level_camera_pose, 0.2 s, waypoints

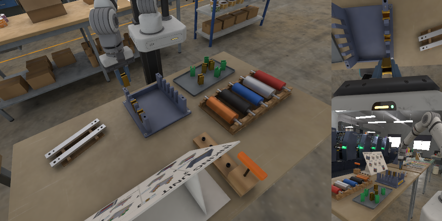R -203 393 547, 0 100 1, -84 1 -54, 22. Base. Camera 552, -7 73 68, 100 9 0
R449598387500600501416501446022 B500500500

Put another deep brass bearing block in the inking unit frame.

R448600386500600501414500448000
